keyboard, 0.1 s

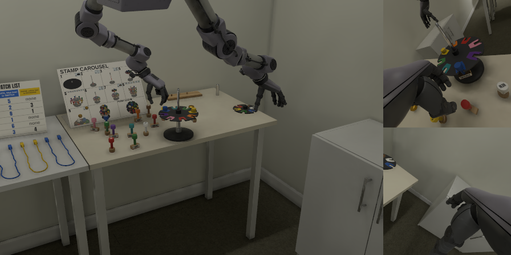R 334 617 1633, 0 100 0, 87 0 50, 96, tips 15 -12 123, 26 105 124, 5 106 125, -16 106 122, -40 102 103. L -164 677 1826, 0 100 0, -98 0 21, 35, tips 15 -22 124, 23 -72 126, 5 -71 125, -11 -40 66, -27 -38 59. Base. Camera 1608, 0 41 91, 100 -1 0

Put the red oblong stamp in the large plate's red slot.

L> a1 f2 w1
